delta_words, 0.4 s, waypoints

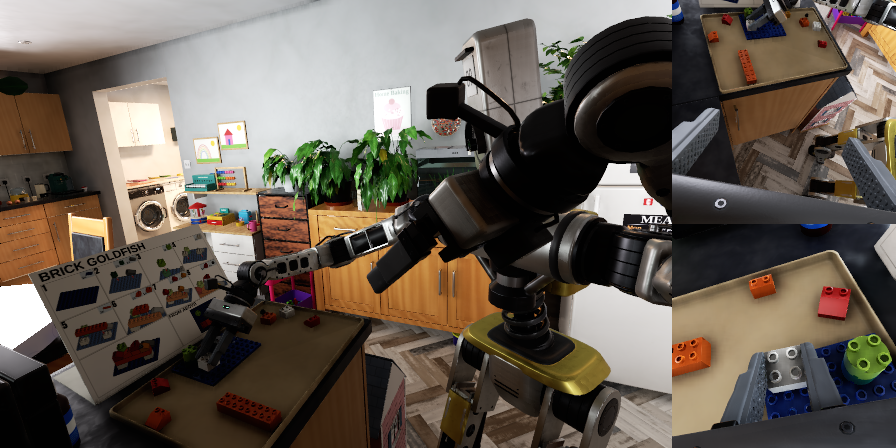R -309 450 675, -40 63 -67, -86 0 52, 30. L 81 131 338, -40 67 62, 83 -3 56, 110. Base. Camera 1413, -2 25 97, 100 7 0

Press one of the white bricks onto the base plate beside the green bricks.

R right 3 down 6 away 8 ccw 4 close 30 L right 0 B500500500
